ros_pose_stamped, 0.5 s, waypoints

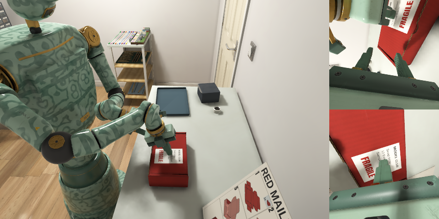R 574 -25 932, 33 10 -94, 89 31 34, 0. L 476 34 972, 82 27 -50, -47 -16 -87, 54. Base. Camera 767 -532 1552, -30 74 -60, 93 36 -3
right_pose: {position: {x: 0.5737, y: -0.0246, z: 0.9318}, orientation: {x: 0.571, y: 0.802, z: 0.137, w: 0.107}}
right_gripper: {position: 0.0000}
left_pose: {position: {x: 0.4757, y: 0.0336, z: 0.9717}, orientation: {x: -0.702, y: 0.507, z: -0.295, w: 0.406}}
left_gripper: {position: 0.0542}
base: {forward: 0.0000, left: 0.0000, turn_left: 0.000}

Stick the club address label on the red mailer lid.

right_pose: {position: {x: 0.5594, y: -0.0295, z: 0.9317}, orientation: {x: 0.571, y: 0.803, z: 0.135, w: 0.105}}
right_gripper: {position: 0.0001}
left_pose: {position: {x: 0.4672, y: 0.0815, z: 0.9887}, orientation: {x: -0.721, y: 0.516, z: -0.268, w: 0.377}}
left_gripper: {position: 0.0602}
base: {forward: 0.0001, left: 0.0001, turn_left: 0.000}
